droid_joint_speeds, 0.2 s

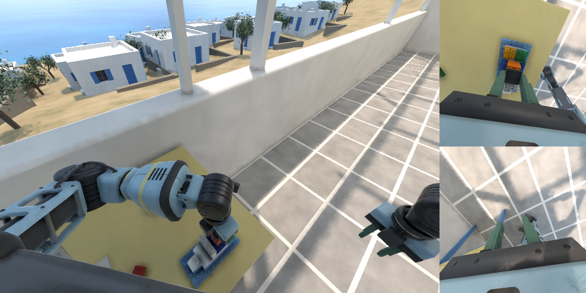R joints 92 75 -88 120 76 -77 -80, 388 -373 146, 1 0 -100, -81 -58 -1, 39. L joints 83 24 -85 118 63 -96 -127, 349 54 125, 1 -1 -100, -62 -79 0, 31. Torso joints 448. Base. Head 10 44. Camera 170 15 647, 71 13 -69, 18 -98 0

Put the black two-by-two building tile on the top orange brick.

[0.00, 0.00, 0.00, 0.00, 0.00, 0.00, 0.00, 0.64, -0.05, -0.01, -0.06, -0.07, -0.09, 0.08, -0.04, 1.00, 0.000, 0.000, 0.000, 0.00, 0.00, 0.00]
